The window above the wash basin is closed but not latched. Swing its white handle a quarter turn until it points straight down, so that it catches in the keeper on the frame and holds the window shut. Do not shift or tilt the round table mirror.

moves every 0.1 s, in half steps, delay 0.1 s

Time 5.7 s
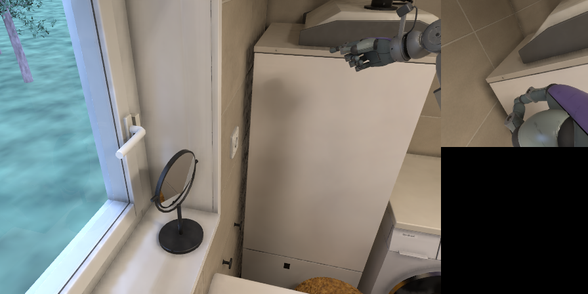C530 R578549453413547514517503599000t533578594i529610616m505529574r492526568l481529564e624546402

hold
hold
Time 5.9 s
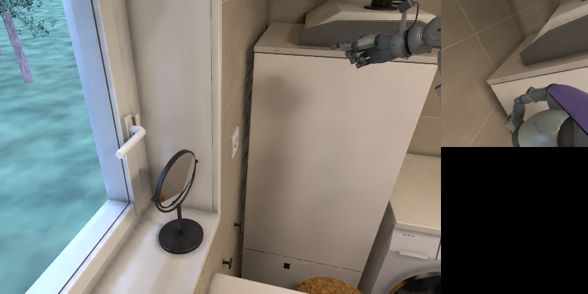C530 R578548453413547514517503599000t533578594i529610616m505529574r492526568l481529564e624545402

hold
hold
R483498483497498503500
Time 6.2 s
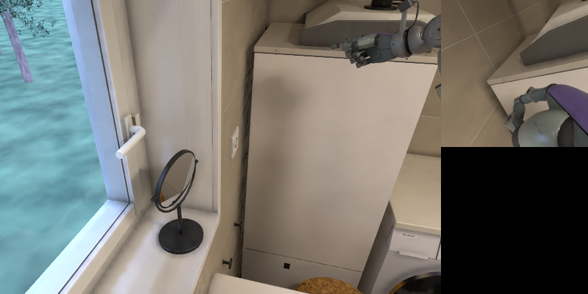C530 R578548453413547514517503599000t533578594i529610616m505529574r492526568l481529564e624544402

R460500464495496504500
R436502444492496507500
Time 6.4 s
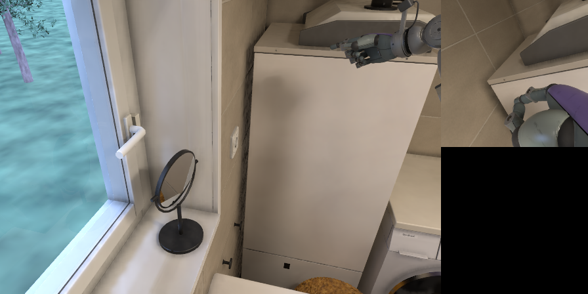C530 R577548452412546513517504599000t533578594i529610616m505529574r492526568l481529564e623544401

R426502433490496508500
R421504426489494511500
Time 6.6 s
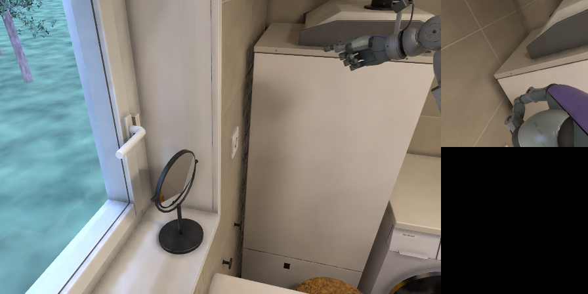C530 R570548447411545511515507599000t533578594i529610616m505529574r492526568l481529564e619545397

R418504425487494510500
R418504425485494510500
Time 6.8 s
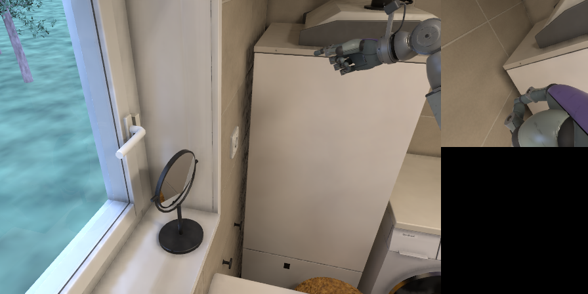C530 R562548440410542508513511599000t533578594i529610616m505529574r492526568l481529564e613546392

R418504425485494510500
R419506427482494509500
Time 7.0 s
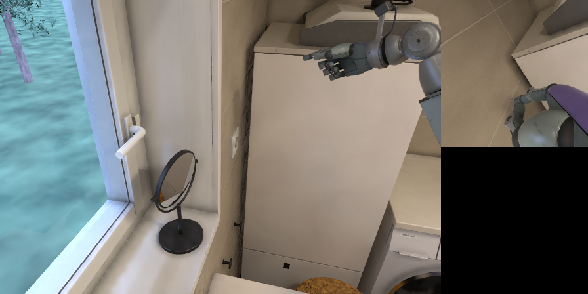C530 R553549432408539504511516598000t533578594i529610616m505529574r492526568l481529564e607546387

R420506429482496509500
R418508430481496507500
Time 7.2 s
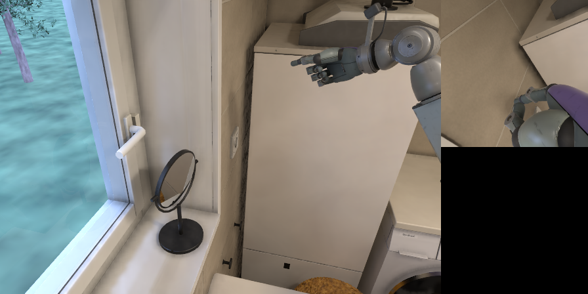C530 R544550424407536500509522597000t533578594i529610616m505529574r492526568l481529564e601547382

R416508430481498507500
R413508434479498506500
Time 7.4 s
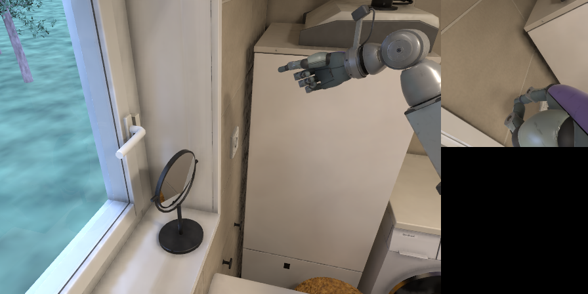C530 R536550417406533497507529596000t533578594i529610616m505529574r492526568l481529564e594547378

R412508436479500506500
R411508439478500504500
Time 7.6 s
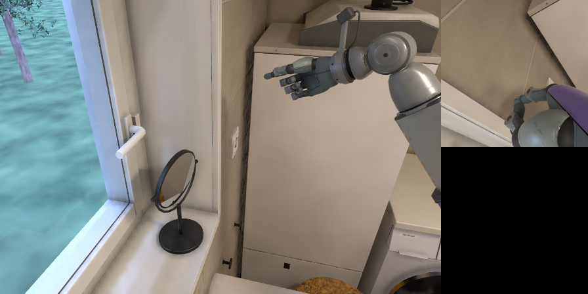C530 R527551410405531495506535593000t533578594i529610616m505529574r492526568l481529564e587547374

R408510442480502504500
R407512445479502502500
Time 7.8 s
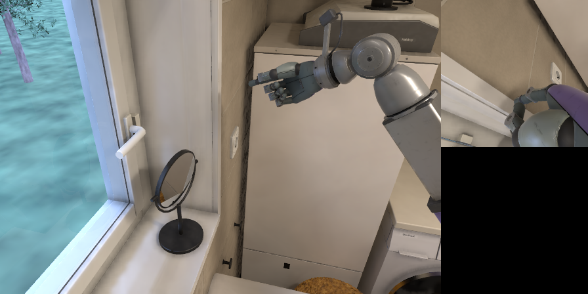C530 R517552404404528493506542590000t533578594i529610616m505529574r492526568l481529564e579547370

R405514446479504502500
R404514450481504501500
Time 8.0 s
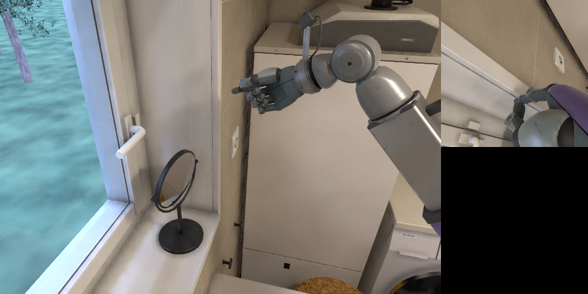C530 R507554398404527492507549587000t533578594i529610616m505529574r492526568l481529564e570547366

R403516453483506500500
R404518454482506499500
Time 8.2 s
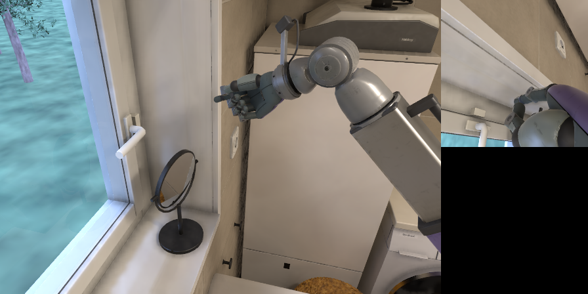C530 R497555393404526492508554583000t533578594i529610616m505529574r492526568l481529564e561546363

R402522455482506499500
R403524457484506498500
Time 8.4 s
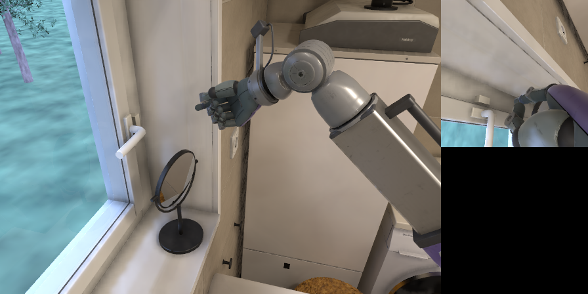C530 R487557388404526493510559580000t533578594i529610616m505529574r492526568l481529564e551546360

R406526458486508497500
R414526463488508496500
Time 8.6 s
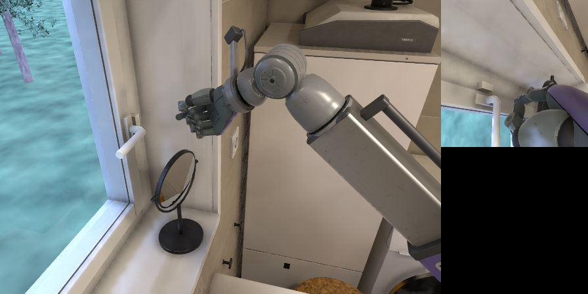C530 R476560384404526494513564576000t533578594i529610616m505529574r492526568l481529564e541547357

R427522469490506497500
R448518478495504498500
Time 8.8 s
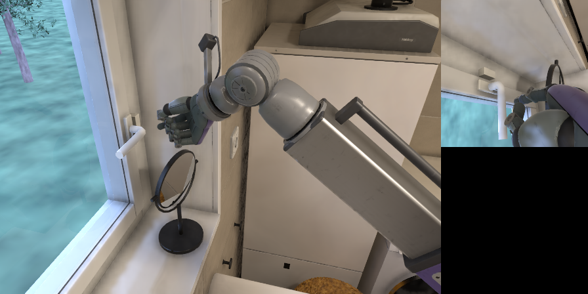C530 R467563380404527495516567573000t533578594i529610616m505529574r492526568l481529564e531547354

R465510484497504497500
R482506492497502499500
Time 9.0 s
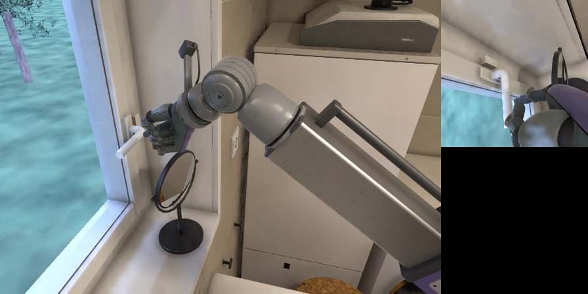C530 R461565378404528496517568571000t533578594i529610616m505529574r492526568l481529564e525548352

hold
hold
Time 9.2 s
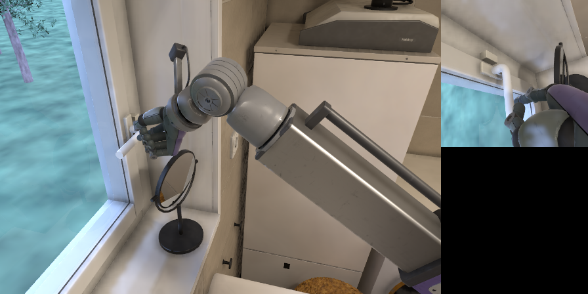C530 R458566377404529497519569570000t533578594i529610616m505529574r492526568l481529564e522548351

hold
R504496500
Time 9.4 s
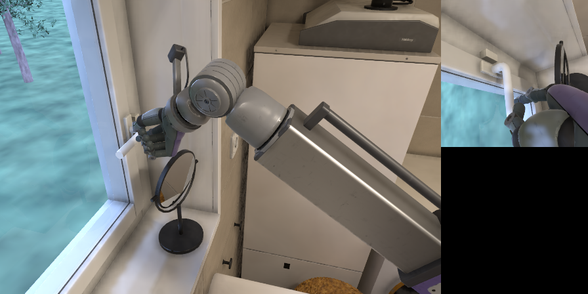C530 R458566377404529497518569570000t533578594i529610616m505529574r492526568l481529564e522549351

hold
R507494501
hold
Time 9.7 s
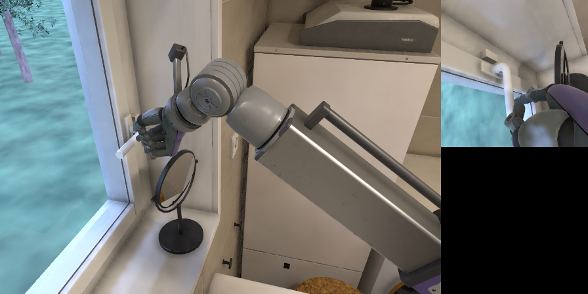C530 R458566377404529497518569570000t533578594i529610616m505529574r492526568l481529564e522549351

hold
hold
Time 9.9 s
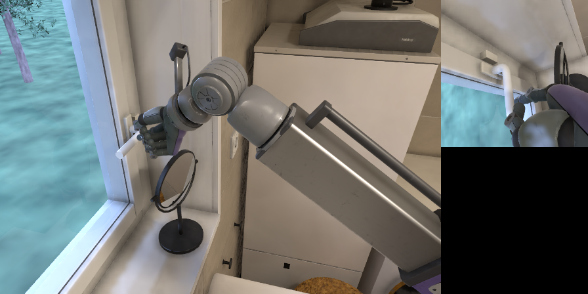C530 R458566377404529497518569570000t533578594i529610616m505529574r492526568l481529564e523548351

R481498507
R459502516
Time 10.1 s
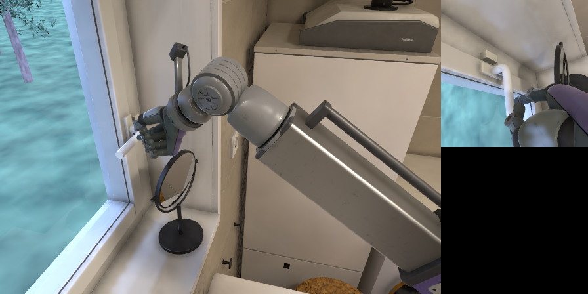C530 R458566377404529497518569570000t533578594i529610616m505529574r492526568l481529564e523548351

R442506523
R442508523
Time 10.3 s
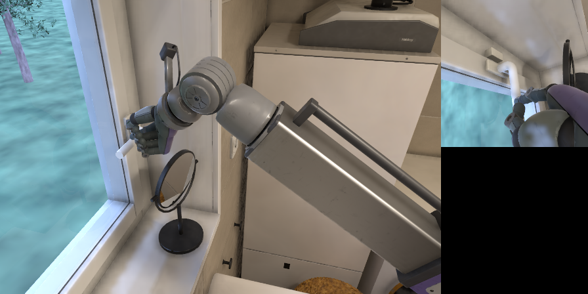C530 R453566379404529497519569570000t533578594i529610616m505529574r492526568l481529564e519548352

R450516520
R463526515
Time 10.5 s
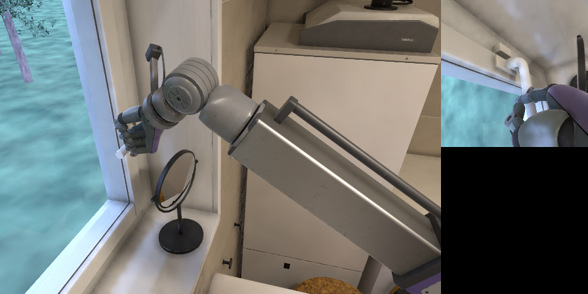C530 R446568381404529497519569570000t533578594i529610616m505529574r492526568l481529564e513549354

R482532509500504500500
R500536504498506501500
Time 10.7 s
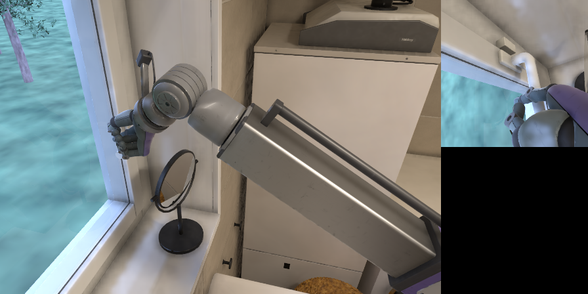C530 R443571383404529497519569570000t533578594i529610616m505529574r492526568l481529564e508551356

R510534503496512501500
R511534506494516500500
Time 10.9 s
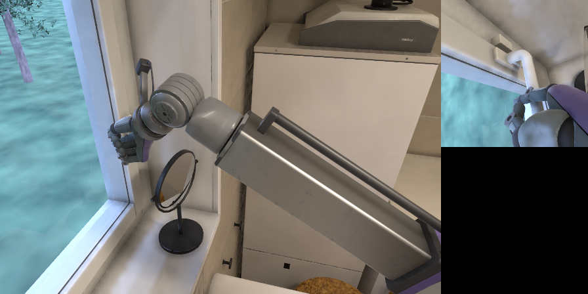C530 R443574383404528499520569569000t533578594i532606617m505529574r492526568l481529564e508554356

R509540511492520501500i497505498
R509540518490522502500i496508497
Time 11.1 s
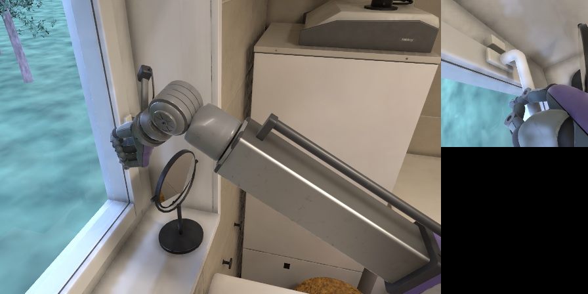C530 R443577384404528504524570567000t533578594i534601619m505529574r492526568l481529564e507556355

R512536523490522502500i495510497
R513532527490522502500i495513496
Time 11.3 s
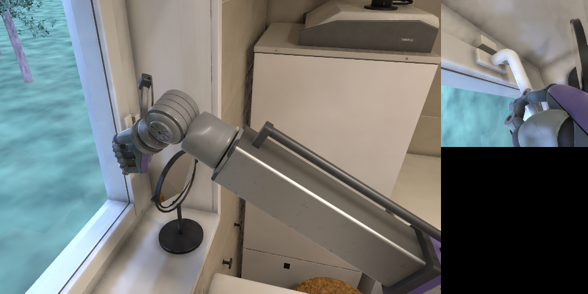C530 R443580385404528510527572564000t533578594i533597619m505529574r492526568l481529564e506559354

R515528533491522504500i495515495
R516526535491522504500i495519494
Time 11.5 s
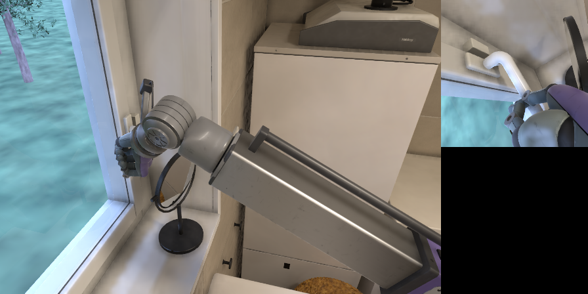C530 R443583388405527515531573561000t533578594i530595620m505529574r492526568l481529564e505562355

R514522540491522504500i495520493
R512520540493520503500i497523492
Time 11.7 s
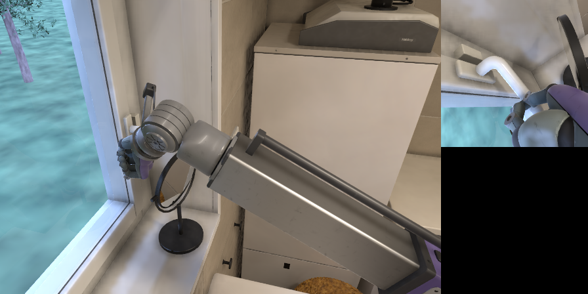C530 R444585390406526521534575557000t533578594i526595621m505529574r492526568l481529564e504563355

R511516543493520503500i499524490
R512514545493520503500i500526489
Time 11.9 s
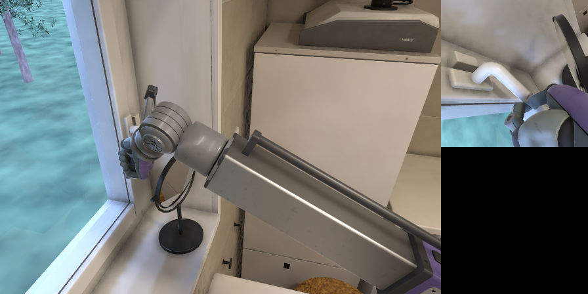C530 R444586394407526526536577553000t533578594i522596620m505529574r492526568l481529564e503565357

R512508547494520502500i502525489
R515506548496518501500i505526488
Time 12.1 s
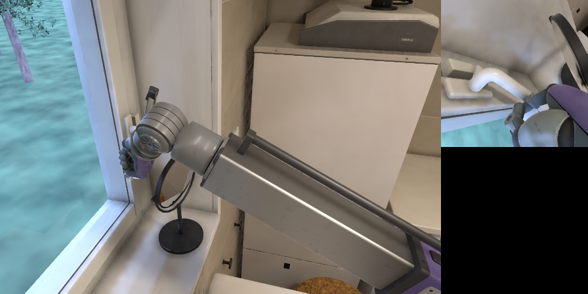C530 R443588397408525531538579549000t533578594i519600619m505529574r492526568l481529564e501565359

R521502546i508525488
R524500544i510525486
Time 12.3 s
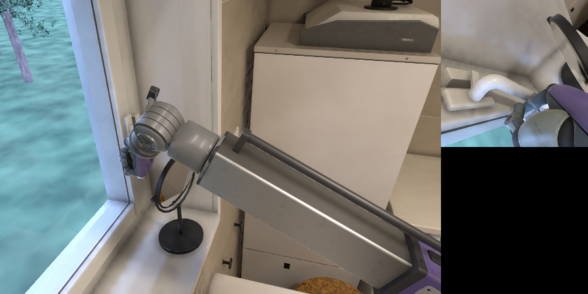C530 R443588400410525536540580545000t533578594i517605618m505529574r492526568l481529564e500565360

R526498539i512522487
R526496533i514522486
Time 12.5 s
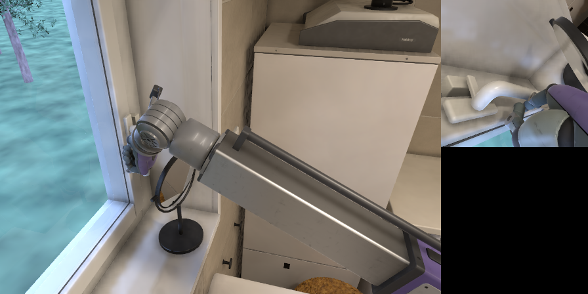C530 R444589403410524536540580544000t533578594i517608616m505529574r492526568l481529564e500566363

R523496525i516521487
Ri517519488
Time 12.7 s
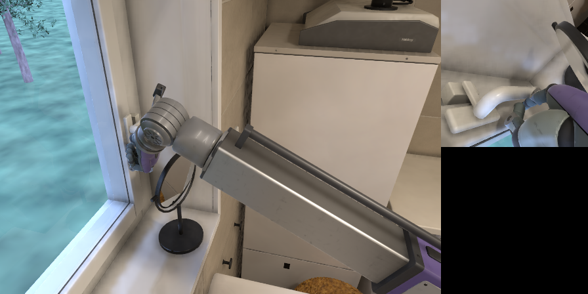C530 R445589405410524536539581544000t533578594i518611615m505529574r492526568l481529564e501566365

Ri518518488
Ri520517488
